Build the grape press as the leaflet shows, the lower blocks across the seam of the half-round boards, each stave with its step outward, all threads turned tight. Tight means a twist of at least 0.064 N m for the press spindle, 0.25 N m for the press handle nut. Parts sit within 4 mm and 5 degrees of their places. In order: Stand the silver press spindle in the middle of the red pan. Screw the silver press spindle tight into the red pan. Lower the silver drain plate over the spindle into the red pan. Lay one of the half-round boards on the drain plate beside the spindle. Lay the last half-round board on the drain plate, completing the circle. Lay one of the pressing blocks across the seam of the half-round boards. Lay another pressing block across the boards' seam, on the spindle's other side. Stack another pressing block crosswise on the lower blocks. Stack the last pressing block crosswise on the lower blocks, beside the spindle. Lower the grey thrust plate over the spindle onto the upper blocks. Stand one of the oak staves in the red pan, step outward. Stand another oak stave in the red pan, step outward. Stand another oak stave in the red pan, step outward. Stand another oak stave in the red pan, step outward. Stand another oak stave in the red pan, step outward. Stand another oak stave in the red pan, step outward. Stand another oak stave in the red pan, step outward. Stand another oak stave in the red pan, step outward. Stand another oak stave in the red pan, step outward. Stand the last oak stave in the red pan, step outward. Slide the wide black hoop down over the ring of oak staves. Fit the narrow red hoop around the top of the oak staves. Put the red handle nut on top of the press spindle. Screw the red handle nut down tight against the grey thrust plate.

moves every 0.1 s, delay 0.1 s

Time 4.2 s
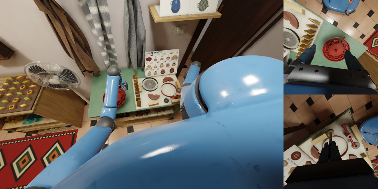C561 R616702395500600500476500403011e578627326 L463671351500600500412500453094e456635274 E472561

R500498500
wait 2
R500488500 L495504490501500499500
R499476500 L489511480503500499500
R498468498 L481517467504500498500
R493467495501498500500 L476521456504500498500
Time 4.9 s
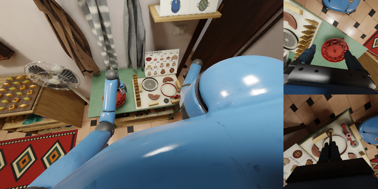C561 R616695395500600500476500403011e577628325 L459674345501600503412502453094e455639269 E472561

R477475487502494502500 L473522450
R461487478503490504500 L473520447501500499500
R452495472504488504500 L473517445
R448498468504486503500 L474515445
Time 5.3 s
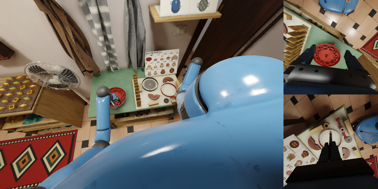C561 R604686389497600504486504401011e572637317 L448683323504600507412506453094e451650247 E472561

R448499465503486502500 L473513445498500500500
R450500463502486500500 L472511444498500499500
R452501461501485499500 L472509443498500500500
R453503459499485497500 L473509443497500501500
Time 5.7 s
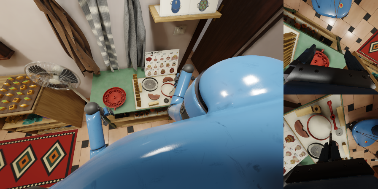C561 R582686373495600508507508401011e559649299 L436689298505600505412507453094e451655224 E472561

R455505457498485496500 L474510445497500502500
R457507456497485496500 L476509450497500503500
R458508456497485496500 L482507462497500504500
R457508457497485496500 L488505475
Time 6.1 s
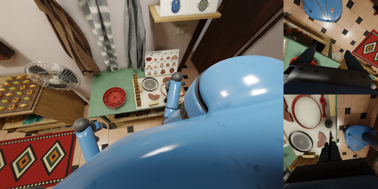C561 R565688357499600505527505404011e549654280 L426692277503600502412504453094e458654206 E472561

R455508459497485498500 L493502488
R453508462497485500500 L497501497499500501500
R453508465498486501500
R456507470499487502500
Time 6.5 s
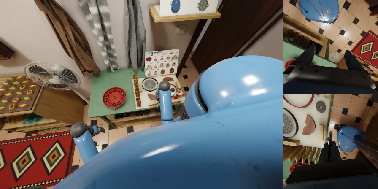C561 R542692337503600501551500414011e547654261 L423694271500600500412500453094e461653202 E472561

R466505478499490502500
R477503485499493502500
R488501493
hold
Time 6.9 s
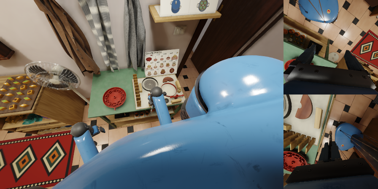C561 R529693328500600500562500422011e552653254 L423694271500600500412500453094e461653203 E472561

hold
hold
hold
hold
R500501500 L500501500
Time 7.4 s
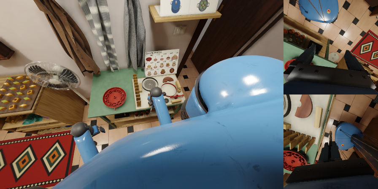C561 R529694328500600500562500422011e552653253 L423694271500600500412500453094e461653202 E472561

R500505500e500506501 L500505500e500506500
R500511500e500513501 L500512500e500513500
R500517500e500518500 L500518500e500518500
R500522500e500520500 L500522500e500520499
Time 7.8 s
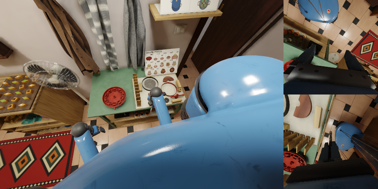C561 R529694328500600500562500422011e552652253 L423694271500600500412500453094e461652202 E472561

R500525499e500521499 L500525499e501521499
R500522499e500521500 L500523499e500521499
R500520500e500521500 L500521500e500521500
R500519500e500521501 L500520500e500520500
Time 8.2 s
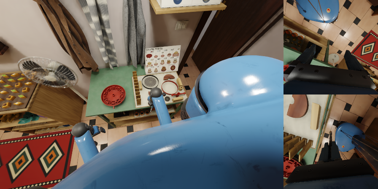C561 R529695328500600500562500422011e552652253 L423695271500600500412500453094e461652202 E472561

R500519500e500520501 L500520500e500520500
R500519500e500520500 L500520500e500520500
R500519500e500520501 L500520500e500520500
R500518500e500520501 L500519500e500520500
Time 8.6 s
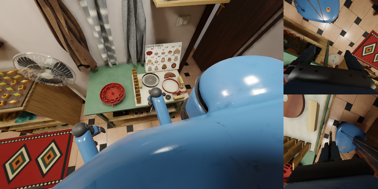C561 R529696328500600500562500422011e552652253 L423695271500600500412500453094e461652202 E472561

R500518500e500520501 L500519499e500520500
R500519500e500520500 L500520499e500520500
R500519499e500520500 L500519500e500520500
R500517499e500520501 L500518500e499520501
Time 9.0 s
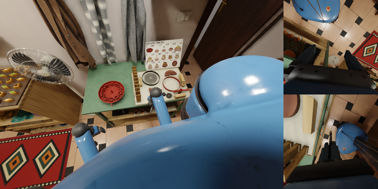C561 R529695328500600500562500422011e552653253 L423695270500600500412500453094e461653202 E472561

R500514500e500520502 L500514500e499520501
R500508500e499515502 L500509500e499515501
hold
hold
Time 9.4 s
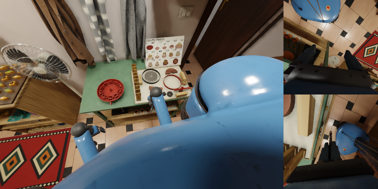C561 R529693328500600500562500422011e552653253 L423693271500600500412500453094e461653202 E472561

R500500500
hold
hold
R489495499500498502500
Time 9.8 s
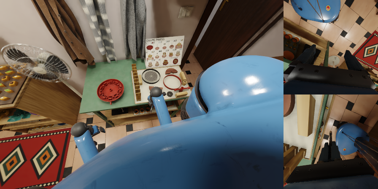C561 R529694328500600500562500422011e552653253 L423694271500600500412500453094e461653203 E472561

R475490498500495505500
R461485498500492509500
R449481497499490512500
R443477497499489513500
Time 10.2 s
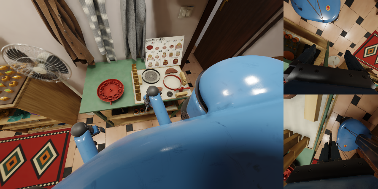C561 R515689327490600500569507428011e552654256 L423694271500600500412500453094e461653203 E472561

R441475498500488513500
R441473499500488514500
R441472499499488514500
R442470502499487513500
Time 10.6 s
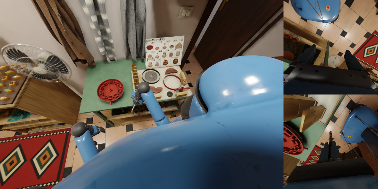C561 R489678326471596495578521441011e548655267 L423694271500600500412500453094e461653202 E472561

R443469505500487513500
R445468510500488513500
R447468516501488512500
R449470523503488511500
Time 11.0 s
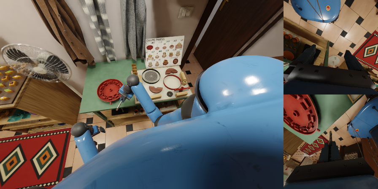C561 R468667328457590488583534455011e537653281 L423694271500600500412500453094e461653202 E472561

R450471528505489509500
R453473533507490505500
R457476538508490501500
R463481544510489494500
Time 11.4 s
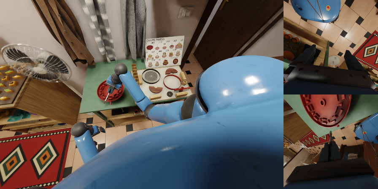C561 R443654342450586486585546475011e521646298 L423694271500600500412500453094e461653202 E472561

R469485548511489486500
R478491547511489480500
R487496544511489476500
R494499536509491477500
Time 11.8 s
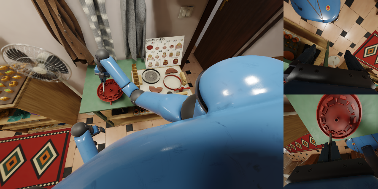C561 R431649362475597493597524496011e501628314 L423694271500600500412500453094e461653202 E472561

R498501526507493481500
R501502516504496488500
R502500507502498496500
R502499502
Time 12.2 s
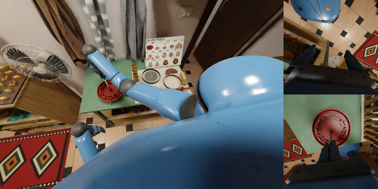C561 R430650372500600500600500506011e489611320 L423694271500600500412500453094e461653202 E472561

hold
hold
hold
hold
R501501499500500499500
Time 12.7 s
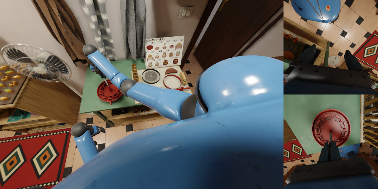C561 R430650372500600500600500507011e489611320 L423694271500600500412500453094e461653202 E472561

R501502497
R500503497
R500503498
R501504499
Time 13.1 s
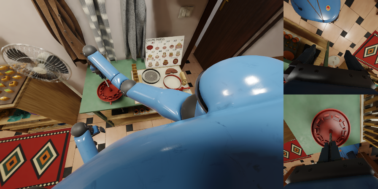C561 R430651371501600500600499507011e489612320 L423694271500600500412500453094e461653202 E472561

R501503500
R500499500
hold
hold
hold
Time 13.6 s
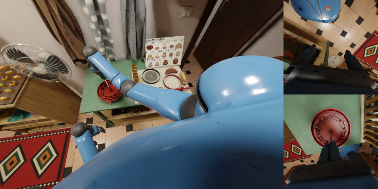C561 R431652371500600500600500507011e489612320 L423694271500600500412500453094e461653202 E472561

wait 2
R500499499500519499500
R500500499500538499500
R500500499500547499500
R500500499500552499500
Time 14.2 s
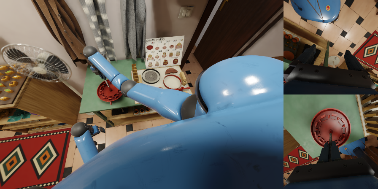C561 R430652371500600500598500478011e489612320 L423694271500600500412500453094e461653202 E472561

R500500499500554499500
R500500499499554499500
R500500499499554499500
R500500499499554500500
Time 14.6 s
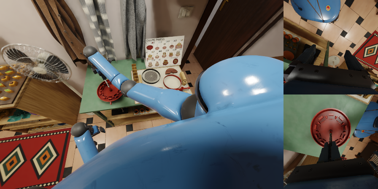C561 R430652371500600500551500414011e489612320 L423694271500600500412500453094e461653202 E472561

R500500499499554500500
R500500499499554500500
R500500499499554500500
R500500499499555500500
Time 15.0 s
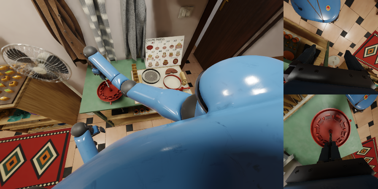C561 R430653371500600500481500402011e489612320 L423694271500600500412500453094e461653202 E472561

R500500499499555500500
R500500499499554500500
R500500499500554500500
R500500499500554500500
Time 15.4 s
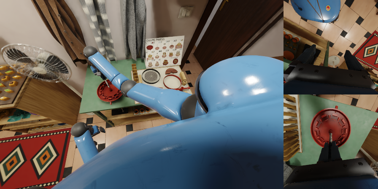C561 R430653371500600500410500457011e489612320 L423694271500600500412500453094e461653202 E472561

R500500499500554500500
R500500499500554500500
R500500499500554500500
R500500499500554500500
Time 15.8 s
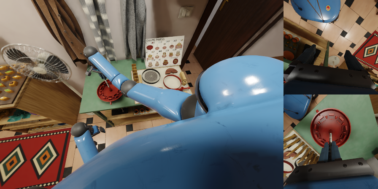C561 R430653371500600500408500538011e489613320 L423694271500600500412500453094e461653202 E472561

R499500499500554500500
R499500499500554500500
R499500499500554500500
R499500499501553500500
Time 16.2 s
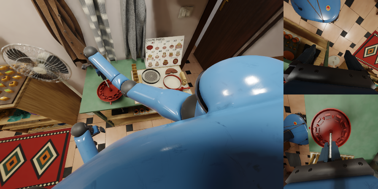C561 R430653371500600500466500594011e489613320 L423694271500600500412500453094e461653202 E472561

R500500499501550500500
R500500499500543500500
R499500499500525500500
R499500499500508500500
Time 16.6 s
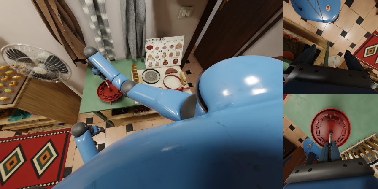C561 R431653371500600500539500592011e489613320 L423694271500600500412500453094e461653202 E472561

hold
hold
R500499500500500500500
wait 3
R500499500500500500500
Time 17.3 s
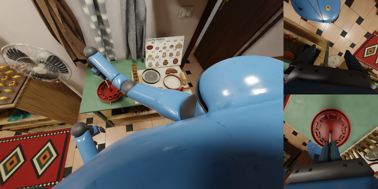C561 R431653371500600500546500589011e489613320 L423694271500600500412500453094e461653202 E472561

hold
hold
hold
R500500500500500500512
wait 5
